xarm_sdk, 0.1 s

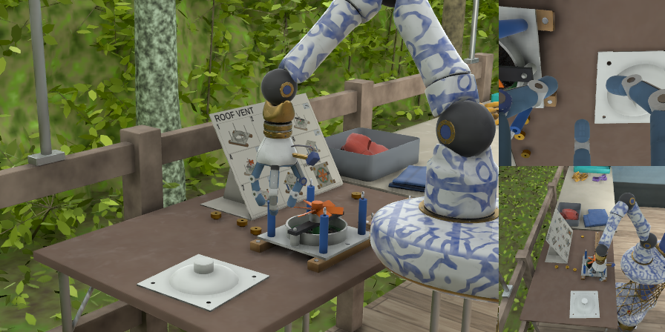R 437 37 159, 2 0 -100, 76 65 2, 56, tips 0 -36 147, 31 18 147, -31 18 147. Base. Camera 44 1471 665, 29 -92 -27, -95 -30 0
arm.set_servo_cartesian([436.9, 36.8, 158.6, 179.1, 0.7, 130.2])
arm.set_gripper_position(337)
arm.move_thumb(0.0, -36.2, 146.8)
arm.move_index(31.5, 18.1, 147.0)
arm.move_middle(-31.1, 18.2, 147.2)
base.move(0.0, 0.0, 0.0)

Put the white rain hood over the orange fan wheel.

arm.set_servo_cartesian([478.5, 68.7, 142.3, 179.1, 0.7, 130.7])
arm.set_gripper_position(340)
arm.move_thumb(0.0, -36.4, 146.8)
arm.move_index(31.8, 18.4, 146.9)
arm.move_middle(-31.4, 18.5, 147.1)
base.move(-0.1, -0.1, 0.0)
